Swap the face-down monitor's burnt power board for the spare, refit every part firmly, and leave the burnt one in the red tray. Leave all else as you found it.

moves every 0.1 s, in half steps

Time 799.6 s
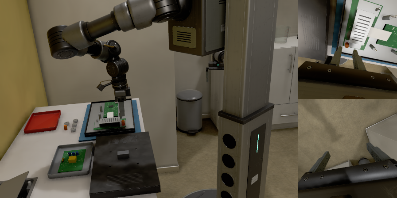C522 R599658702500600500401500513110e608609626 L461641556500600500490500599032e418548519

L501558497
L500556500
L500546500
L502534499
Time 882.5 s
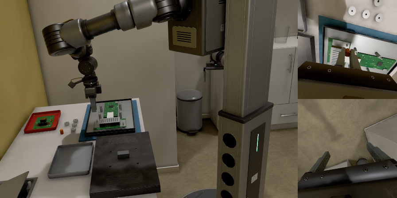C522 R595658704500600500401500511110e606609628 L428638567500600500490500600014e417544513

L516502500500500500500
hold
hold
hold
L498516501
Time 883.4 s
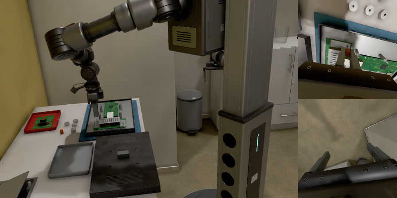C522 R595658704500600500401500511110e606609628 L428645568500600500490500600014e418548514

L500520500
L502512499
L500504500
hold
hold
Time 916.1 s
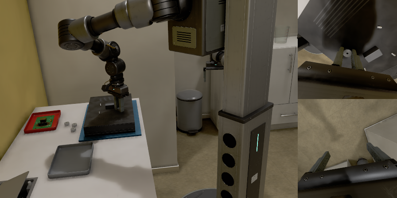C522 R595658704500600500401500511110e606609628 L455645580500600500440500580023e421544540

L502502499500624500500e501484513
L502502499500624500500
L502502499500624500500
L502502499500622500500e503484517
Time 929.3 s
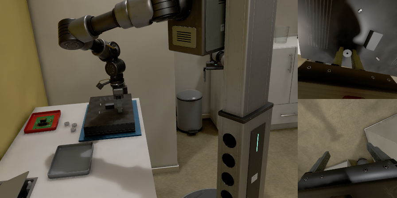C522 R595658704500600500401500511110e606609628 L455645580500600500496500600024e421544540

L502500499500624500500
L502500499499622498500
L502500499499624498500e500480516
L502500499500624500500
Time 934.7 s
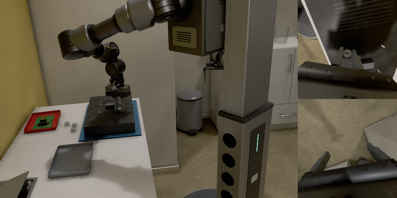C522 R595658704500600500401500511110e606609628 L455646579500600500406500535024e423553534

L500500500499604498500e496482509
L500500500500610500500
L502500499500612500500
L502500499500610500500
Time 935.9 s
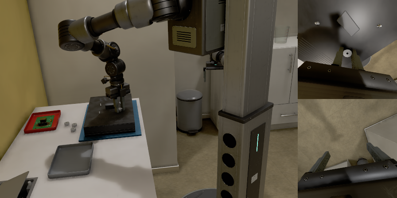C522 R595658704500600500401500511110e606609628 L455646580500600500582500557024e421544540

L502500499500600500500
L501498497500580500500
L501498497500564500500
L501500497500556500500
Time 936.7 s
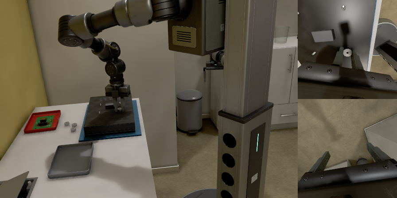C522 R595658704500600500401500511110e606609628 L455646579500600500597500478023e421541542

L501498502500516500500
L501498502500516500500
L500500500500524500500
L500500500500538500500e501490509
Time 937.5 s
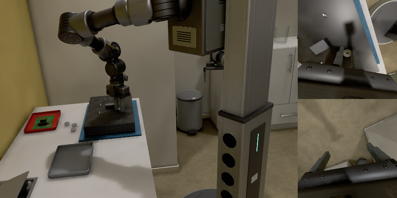C522 R595658704500600500401500511110e606609628 L455646579500600500583500444022e422539544

hold
hold
hold
L500500500500498500516
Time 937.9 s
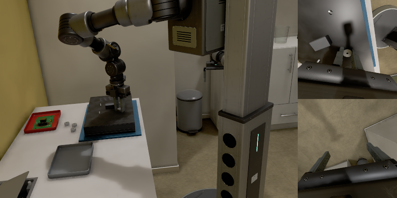C522 R595658704500600500401500511110e606609628 L455646579500600500588500453022e421540543

hold
hold
hold
L500498500500498500500
L497480499500490500500
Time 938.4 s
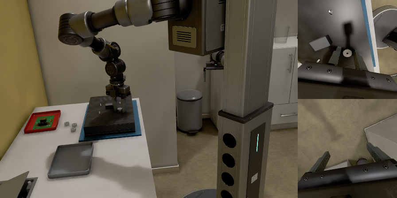C522 R595658704500600500401500511110e606609628 L455646580500600500589500454038e421540543

L494458497500478500500
L466450490500448500500
L434458479500418500500
L404474471500398500500e474474420
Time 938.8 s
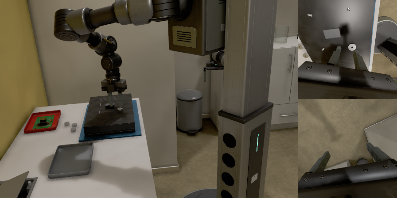C522 R595658704500600500401500511110e606609628 L449638578500600500599500483038e418534537

L393490463500394500500e479482422
L386498465500394500500
L386500465500392500500
L387500467500392500500
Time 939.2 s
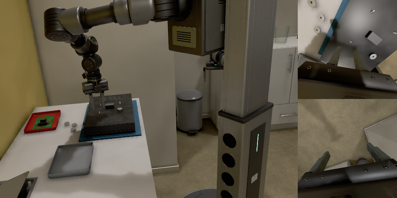C522 R595658704500600500401500511110e606609628 L428636571500600500586500552038e415532522

L388500464500392500500
L391510464498394501500
L394524465498394501500
L419548476499394503500
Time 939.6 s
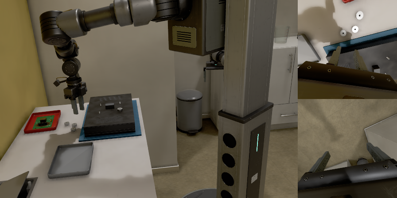C522 R595658704500600500401500511110e606609628 L407638564501600500530500595038e415535515

L446568483501394502500e510548508
L474572492501394502500
L490562499501396502500
L500538500501424502500
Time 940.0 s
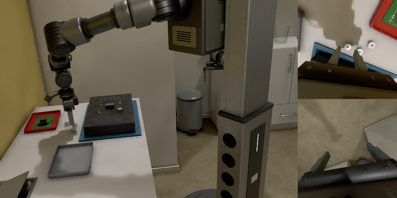C522 R595658704500600500401500511110e606609628 L399651562500600500460500592038e417544516

L503518501500464500500
L500502500500492500500
hold
hold
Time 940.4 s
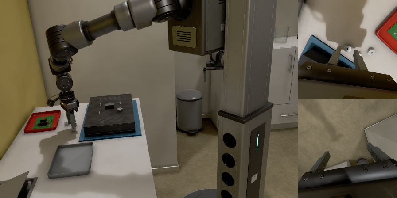C522 R595658704500600500401500511110e606609628 L400653562500600500446500584038e418547516

hold
L503518501500462500500
L504534502500424500500
L504542502498400501500
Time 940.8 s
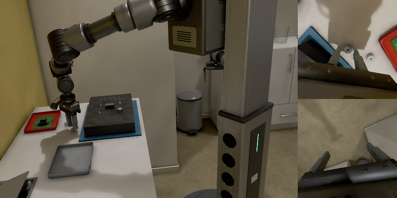C522 R595658704500600500401500511110e606609628 L400657562500600500423500563038e419550517

L501532502498402501500
L501518502500434500500
hold
L500500500
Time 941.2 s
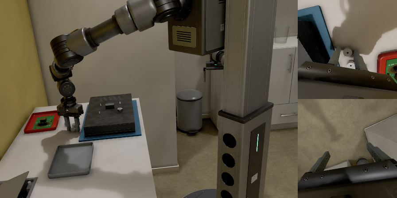C522 R595658704500600500401500511110e606609628 L400660562500600500405500530038e421555518

hold
hold
L499500498500500500482
hold
hold
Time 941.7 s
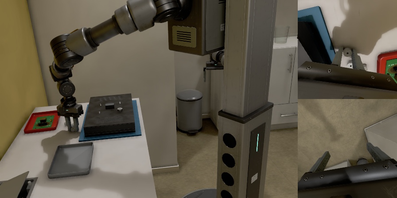C522 R595658704500600500401500511110e606609628 L400660562500600500405500530023e421555517

hold
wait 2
L500486500500494500500
L500462500500484500500e489474486
L502432503501470502500
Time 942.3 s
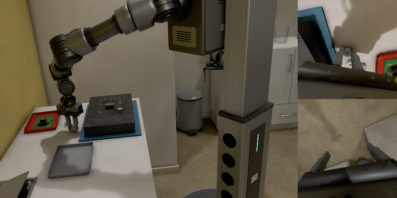C522 R595658704500600500401500511110e606609628 L400658562500600500403500526023e420553516

L504406507501454502500
L515400521500442500500
L530412547499438498500
L549442576499438498500e497480550
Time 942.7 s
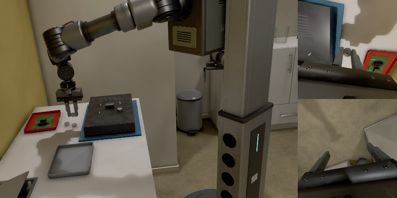C522 R595658704500600500401500511110e606609628 L403640566500600500400500491023e418546513

L560472594499438498500e502486575
L566492600500436500500e508492593
L567498602500436500500e516500598
L564498597500438500500e520500597
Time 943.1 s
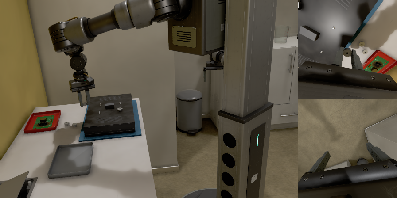C522 R595658704500600500401500511110e606609628 L414636585499600500413500452023e419544529

L562500589500438500500e525504590
L553500578500436500500e526508575
L541500562500436500500
L526500540502450499500
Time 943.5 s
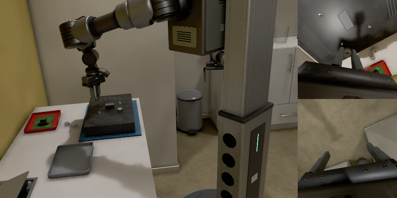C522 R595658704500600500401500511110e606609628 L424636600500600500440499420023e423545544

L514498520502472499500
hold
hold
L500500500
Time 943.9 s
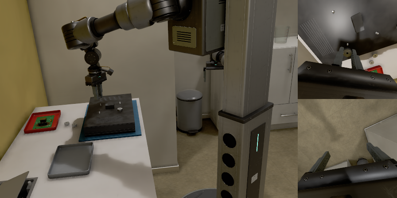C522 R595658704500600500401500511110e606609628 L426636603500600500450500413023e425546546

L500502500
L505516497
L510528494
L510532494
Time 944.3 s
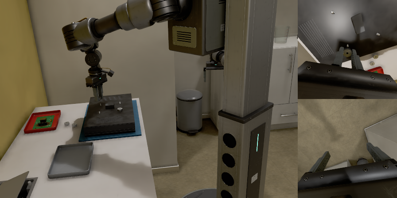C522 R595658704500600500401500511110e606609628 L427639602500600500450500413023e425548546

L505526497
L500516500
hold
hold
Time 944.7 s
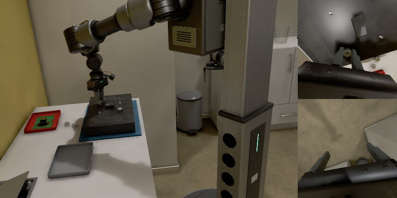C522 R595658704500600500401500511110e606609628 L428643602500600500450500413023e426550546

hold
L501502497
L501506497
L502508499
L500510500
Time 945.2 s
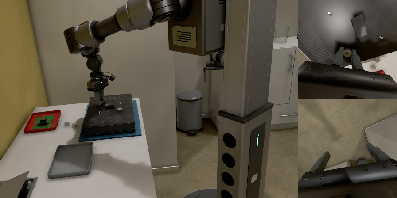C522 R595658704500600500401500511110e606609628 L428644602500600500450500413023e426551546

L500510500
L500508500
hold
hold
L499502498498522501500
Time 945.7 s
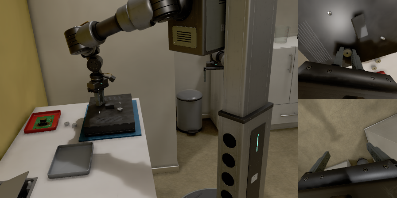C522 R595658704500600500401500511110e606609628 L428645602500600500450500413023e426552546

L500502500498548501500
L500502500500584500500
L500502500500608500500e496476509
L500502500500622500500
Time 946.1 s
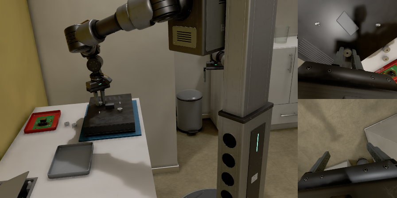C522 R595658704500600500401500511110e606609628 L428645602500600500416500446023e426549547

L500502500498624501500
L500502500498624501500
L500502500500626500500e497472515
L500502500500626500500
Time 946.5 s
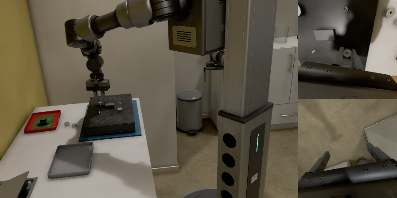C522 R595658704500600500401500511110e606609628 L428645602500600500403500525023e425544550

L500502500500626500500
L500502500498626501500
L502502499500626500500e501470518
L502502499500626500500
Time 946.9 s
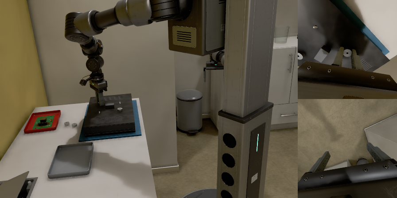C522 R595658704500600500401500511110e606609628 L428645602500600500454500589023e425539553

L502502499500626500500
L502502499498626501500
L502502499498624501500e504490511
L502502499500624500500e501496502
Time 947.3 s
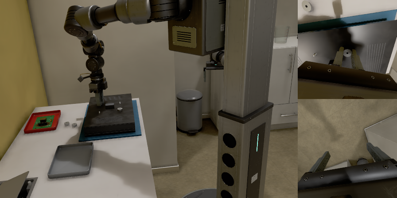C522 R595658704500600500401500511110e606609628 L428645602499600500536500593023e426534556

L502502499500624500500e499506498
L502502499500624500500e500502500
L502502499500626500500e500502500
L502502499499628498500e501504502
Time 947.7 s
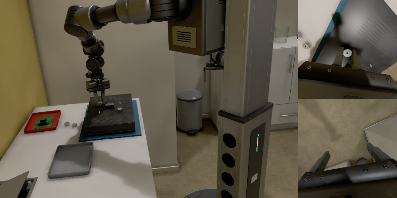C522 R595658704500600500401500511110e606609628 L428645602499600500593500537023e426534556

L501502497499626498500e500506500
L501502497500626500500e500500504
L499502498500624500500e500500500
L499502498500624500500e500504500
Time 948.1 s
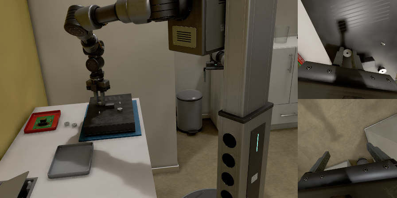C522 R595658704500600500401500511110e606609628 L428645602500600500589500455023e426534556

L499502498500618500500e500502500
L499502498500580500500
hold
hold
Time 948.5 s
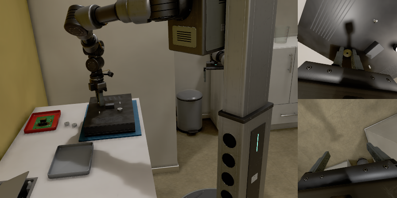C522 R595658704500600500401500511110e606609628 L428645602500600500552500415023e426533556

L499502498500500500500
hold
hold
L500500500
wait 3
L499500498500476500509
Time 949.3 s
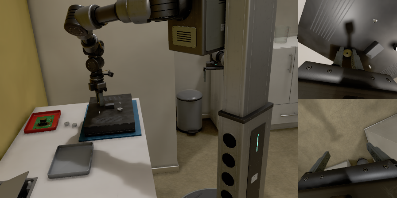C522 R595658704500600500401500511110e606609628 L428645602500600500552500415023e426533556

L499502498500450500500
L499502498500418500500
L500502500500396500500
L500498500500380500500
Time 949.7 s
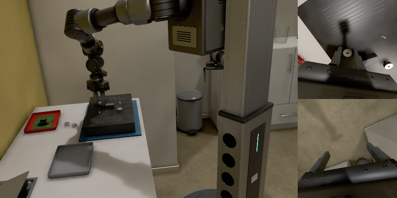C522 R595658704500600500401500511110e606609628 L428645602500600500590500457032e425537554

L502500499500378500500
L500500500500376500500
L501500502500376500500
L500500500500376500500
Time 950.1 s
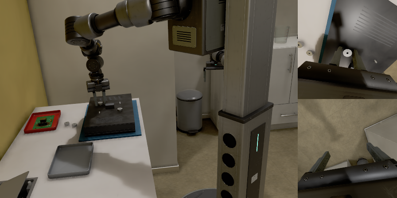C522 R595658704500600500401500511110e606609628 L428645602500600500593500537032e425543551

L500500500500376500500
L500500500500376500500
L500500500500376500500e503520494
L500500500500376500500
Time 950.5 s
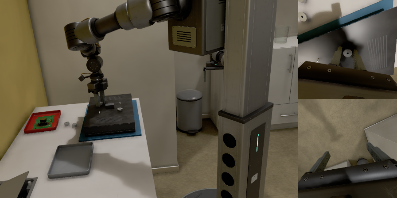C522 R595658704500600500401500511110e606609628 L428645602500600500535500594032e426548548

L500500500500378500500
L500500500500378500500
L500500500500376500500
L500500500500376500500e504518495
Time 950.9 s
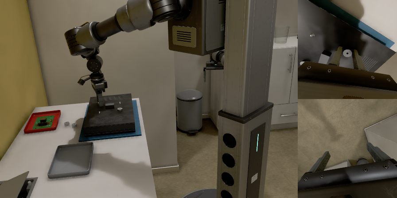C522 R595658704500600500401500511110e606609628 L428645602500600500456500590032e427552546

L500500500500376500500e502506499
L500498500498376501500e501498502
L500498500500376500500e501500502
L502500499500376500500e500500500
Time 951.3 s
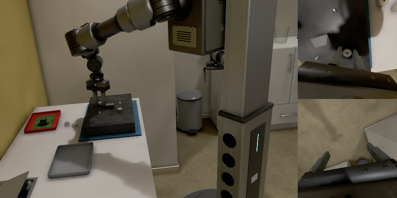C522 R595658704500600500401500511110e606609628 L428645602500600500404500528032e427553546

L502500499500376500500e500502500
L500500500500376500500e499496503
L500498500500376500500
L500500500500376500500e500498500
